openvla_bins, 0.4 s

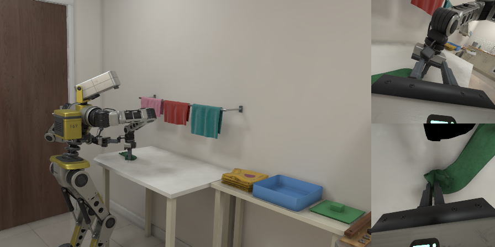R -399 244 2364, -3 97 24, 11 -24 96, 7. L -483 128 2343, 99 6 -15, -15 4 -99, 41. Base. Camera 649, 4 -99 -16

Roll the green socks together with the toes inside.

129 101 126 122 128 129 17 128 128 128 128 128 128 94 128 128 128
